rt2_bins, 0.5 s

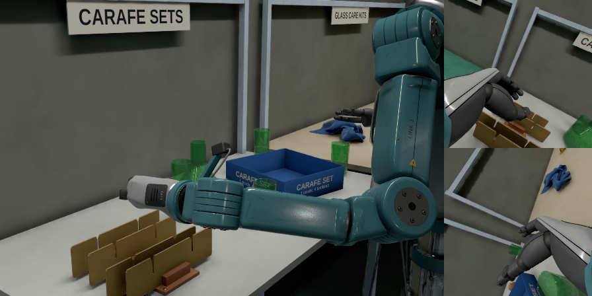R 420 -376 192, 83 54 15, 56 -77 -30, 96, tips 15 -12 123, 21 106 124, 4 106 125. L 372 537 196, 61 -70 -37, -78 -62 -10, 30, tips 15 -23 124, 21 -67 126, 4 -68 125. Base. Camera -238 1151 506, 58 -77 -26, -80 -60 1

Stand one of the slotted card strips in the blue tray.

0 122 97 112 130 145 121 0 128 128 128 128 128 128 128 128 128 159 115 103 181 155 93 213 128 124 128 128 131 128 128 130 128 128 128 128
